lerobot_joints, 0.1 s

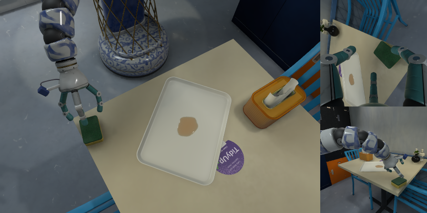R joints 74 8 -31 17 153 23 -43, 826 -604 116, 67 -15 -73, -71 15 -69, 92, tips 0 -55 147, 47 27 147, -47 27 147. Torso joints 626. Camera 1200 -596 780, -37 29 -88, 54 84 5
{"j1.pos": 73.7, "j2.pos": 8.1, "j3.pos": -30.9, "j4.pos": 16.5, "j5.pos": 153.1, "j6.pos": 22.7, "j7.pos": -42.7, "grip.pos": 65, "thumb_x.pos": 0.0, "thumb_y.pos": -54.6, "thumb_z.pos": 146.7, "index_x.pos": 46.8, "index_y.pos": 26.9, "index_z.pos": 146.6, "middle_x.pos": -46.8, "middle_y.pos": 27.0, "middle_z.pos": 146.6, "t1.pos": 626.3}

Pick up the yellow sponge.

{"j1.pos": 76.4, "j2.pos": 9.0, "j3.pos": -29.6, "j4.pos": 13.6, "j5.pos": 155.9, "j6.pos": 19.9, "j7.pos": -39.4, "grip.pos": 66, "thumb_x.pos": 0.0, "thumb_y.pos": -54.9, "thumb_z.pos": 146.7, "index_x.pos": 47.2, "index_y.pos": 26.9, "index_z.pos": 146.5, "middle_x.pos": -47.3, "middle_y.pos": 26.9, "middle_z.pos": 146.5, "t1.pos": 626.2}
